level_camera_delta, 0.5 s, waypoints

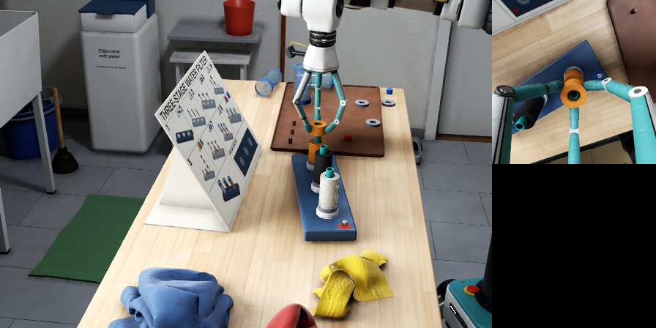R 173 683 1533, 0 100 0, 88 0 48, 35, tips 0 -24 199, 20 12 199, -21 12 199. Base. Camera 1642, 0 46 89, 100 0 0

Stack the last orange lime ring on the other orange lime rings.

R500522500500500500486t500506499i491495497m508495498 B500501500
